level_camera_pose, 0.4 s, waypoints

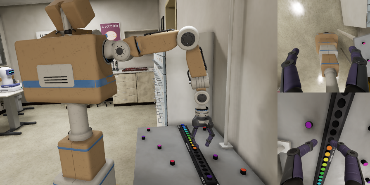R 276 462 824, 1 100 -4, -99 1 -13, 32, tips 0 -25 146, 0 24 147. L -279 193 1359, 0 100 0, 96 0 -29, 126, tips 0 75 146, 0 -74 147. Base. Camera 523, -1 22 97, 100 6 0
R569616456501600496401501487032t500500500i500500500 L430548590500600500596500471126t500500500i500500500 B500500500

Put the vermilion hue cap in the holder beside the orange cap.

R587616434515595474412500452032t500499500
